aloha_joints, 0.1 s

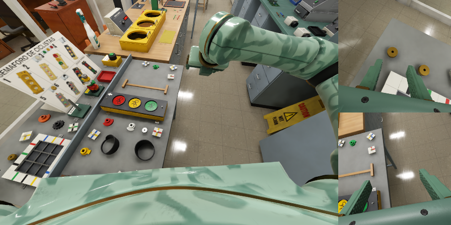R joints 86 37 -76 126 98 -131 -40, 474 -151 314, 63 -11 -77, -22 -97 -4, 90. L joints 33 102 -88 102 47 -58 -28, 176 720 78, 0 66 -75, 100 0 0, 46. Torso joints 426. Base. Camera 108 -4 589, 53 -3 -85, -6 -100 0
[0.580, 1.783, -1.537, 1.777, 0.823, -1.014, -0.488, 0.42, 1.503, 0.652, -1.330, 2.203, 1.708, -2.284, -0.692, 0.82, 0.426, 0.000, 0.000, 0.000]

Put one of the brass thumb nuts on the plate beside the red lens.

[0.569, 1.750, -1.550, 1.702, 0.805, -0.957, -0.509, 0.42, 1.504, 0.650, -1.331, 2.201, 1.708, -2.284, -0.691, 0.82, 0.426, 0.000, 0.000, 0.000]
